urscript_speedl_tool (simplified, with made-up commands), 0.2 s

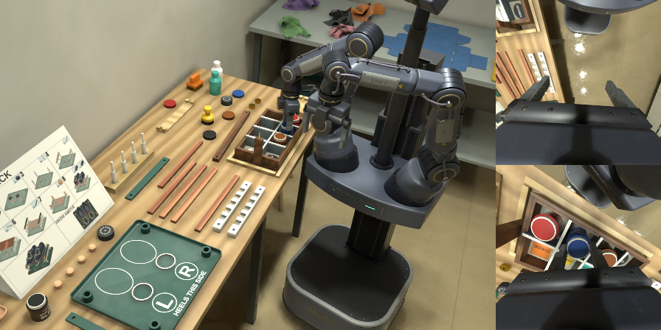R 203 1091 1607, 0 100 0, 18 0 -98, 43. L 261 854 1202, 0 100 0, 81 0 -59, 110. Base. Camera 1175, 3 63 78, 100 -5 0

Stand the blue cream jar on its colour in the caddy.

right: speedl(in_tool([0.000, 0.001, 0.036, 0.00, 0.00, 0.00]), a=5)
right: rq_move(177)
left: speedl(in_tool([0.000, 0.000, 0.000, 0.00, 0.00, 0.00]), a=5)
left: rq_move(0)
set_base([0.000, 0.000, 0.00])
